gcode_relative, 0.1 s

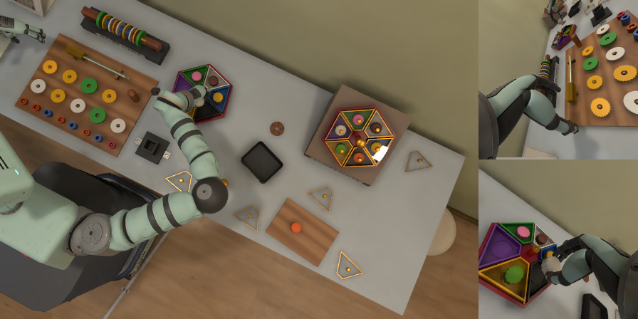R 594 -234 114, -1 0 -100, 93 -36 0, 29, tips 12 19 104, 20 61 105, 5 61 105. L 511 336 148, 0 0 -100, -55 84 0, 68, tips 13 1 104, 20 -79 105, 6 -80 105. Base. Camera 304 -505 1279, 15 5 -99, 46 -89 2

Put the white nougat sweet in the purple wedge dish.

T1 G91 G1 X8.9 Y22.9 Z-2.9 A-0.1 B-0.2 C1.2 S14.2
T2 G91 G1 X0.0 Y0.0 Z0.0 A0.0 B0.0 C0.0 S67.9
